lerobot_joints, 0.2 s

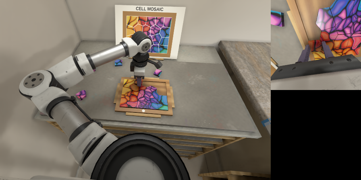R joints -62 91 85 117 87 94 34, 673 25 56, 0 0 -100, -100 0 0, 42. Torso joints 621. Base. Head 5 53. Camera 244 7 544, 60 5 -80, 9 -100 0
{"j1.pos": -61.7, "j2.pos": 91.3, "j3.pos": 84.9, "j4.pos": 117.2, "j5.pos": 86.7, "j6.pos": 94.1, "j7.pos": 34.1, "grip.pos": 38, "t1.pos": 621.1, "forward.pos": 0.0, "left.pos": 0.0, "turn_left.pos": 0.0, "pan.pos": 5.2, "tilt.pos": 53.1}

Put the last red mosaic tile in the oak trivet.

{"j1.pos": -62.0, "j2.pos": 91.1, "j3.pos": 85.2, "j4.pos": 117.6, "j5.pos": 87.0, "j6.pos": 93.9, "j7.pos": 34.0, "grip.pos": 33, "t1.pos": 621.1, "forward.pos": -0.1, "left.pos": -0.1, "turn_left.pos": 0.0, "pan.pos": 5.1, "tilt.pos": 53.0}
